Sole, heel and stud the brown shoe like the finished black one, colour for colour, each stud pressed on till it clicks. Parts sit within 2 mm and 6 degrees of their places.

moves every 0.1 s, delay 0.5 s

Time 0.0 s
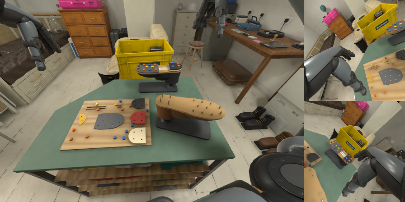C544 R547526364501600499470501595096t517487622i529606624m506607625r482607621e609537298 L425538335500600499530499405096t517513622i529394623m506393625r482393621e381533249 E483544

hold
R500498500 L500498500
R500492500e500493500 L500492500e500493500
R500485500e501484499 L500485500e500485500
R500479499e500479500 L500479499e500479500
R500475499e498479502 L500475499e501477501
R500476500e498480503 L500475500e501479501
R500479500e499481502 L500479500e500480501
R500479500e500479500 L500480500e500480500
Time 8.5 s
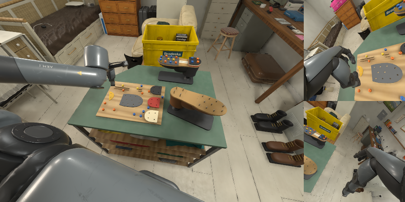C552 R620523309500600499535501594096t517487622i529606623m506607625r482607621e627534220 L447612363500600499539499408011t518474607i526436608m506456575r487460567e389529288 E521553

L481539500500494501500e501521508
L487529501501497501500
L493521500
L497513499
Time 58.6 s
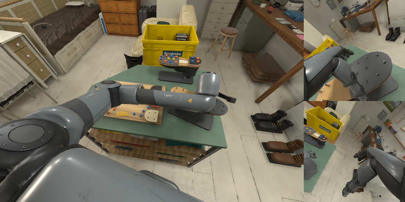C552 R620523309500600499535501594096t517487622i529606623m506607625r482607621e627534220 L569614343511599502450507413096t517526616i530384619m506382618r481382614e461585324 E521553

hold
Lt500499500i501497497m500501500
Lt500497502i500501500m500519502r501508503
Lt500494504i500505503m500550494r504542502
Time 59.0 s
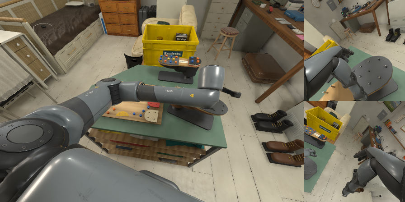C552 R620523309500600499535501594096t517487622i529606623m506607625r482607621e627534220 L569609343511599502450507414096t517524616i530384619m506382618r481382614e462584325 E521553

Lt500491505i499508504m500567469r506571478
Lt500491504i499507503m500552457r505563457
Lm500525469r502535453
Lm500506487
Lm500502493
Lr500500496
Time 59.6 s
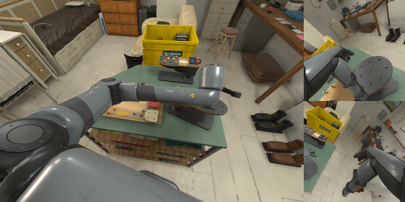C552 R620523309500600499535501594096t517487622i529606623m506607625r482607621e627534220 L569609343511599502450507414096t517521619i530388621m506417618r483409619e462584325 E521553

L496496500t499495502i499505502
L489488500t499489502i499511502m500500499
L477485500500498501500t500489502i499511501
L462487501500495501500t500490500i499511498e471497503
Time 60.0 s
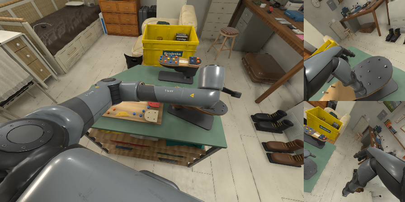C552 R620523309500600499535501594096t517487622i529606623m506607625r482607621e627534220 L569609343511599502450507414072t517513622i529394624m506456580r487460569e462584325 E521553

L452493501500493501500t500491496i499509494e462500500
L448499501499493501500t500490492i499511488e458503496
L447504501499492502500t500488486i499512486
L447506501499491502500t500489487i499507491
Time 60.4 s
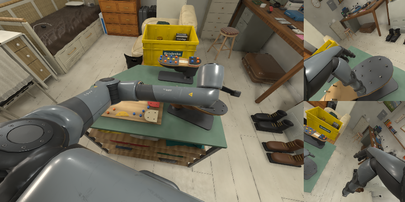C552 R620523309500600499535501594096t517487622i529606623m506607625r482607621e627534220 L566606343511599502451507413060t517506624i528403626m506456575r487460567e458583325 E521553

L448508500499491502500t500497499i500502500r500500499
L448510500500491502500t500501498i500500498r500500499
L448512501500491502500t500502500i500499500r500501500e456495481
L449513501499490502500t501495497i500504498m500500498r500500499e456492479
